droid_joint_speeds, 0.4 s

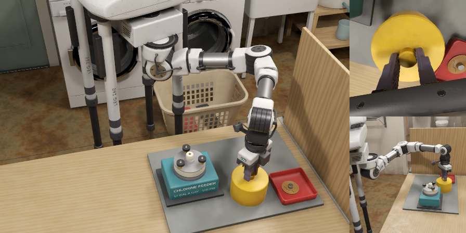R joints -50 100 84 95 79 95 120, 766 9 101, -1 -1 -100, -23 97 -1, 26. Torso joints 593. Base. Camera 1411 -679 1110, -64 41 -65, 54 84 0

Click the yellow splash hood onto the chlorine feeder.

[0.02, 0.15, -0.15, -0.08, -0.15, 0.15, 0.01, 0.89, 0.000, 0.000, 0.000, 0.000]
